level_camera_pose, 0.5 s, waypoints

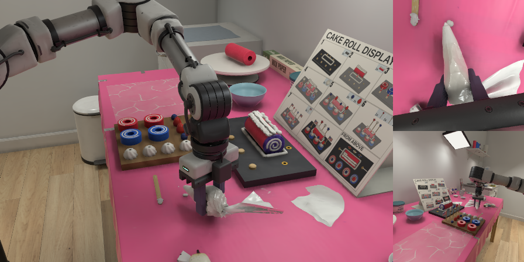R 19 485 622, 0 100 0, 77 0 63, 34. Base. Camera 1280, -1 46 89, 100 1 0
R505621405500600500577500563034 B500500500

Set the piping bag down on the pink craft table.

R512595392500600500580500560033
